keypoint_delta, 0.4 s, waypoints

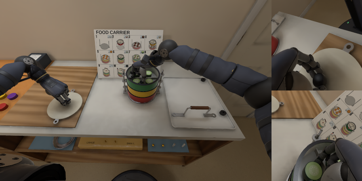R 5 397 427, -16 98 -15, -70 0 71, 21, tips 16 21 124, 16 68 125, 7 45 63, -10 43 56, -22 42 51. L -383 479 352, 0 100 0, -91 0 41, 21, tips 15 -29 124, 23 -65 125, 6 -65 124, -11 -43 56, -22 -42 51. Base. Head 12 48. Camera 1382, 0 74 67, 100 0 0

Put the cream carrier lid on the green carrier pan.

R500499500497501503503501497t500499500i500501500m500499501r500500500l501499500 L505474499512500492489500507t502482495i499509498m501508497r500500500l501501500 B500500500 E499500
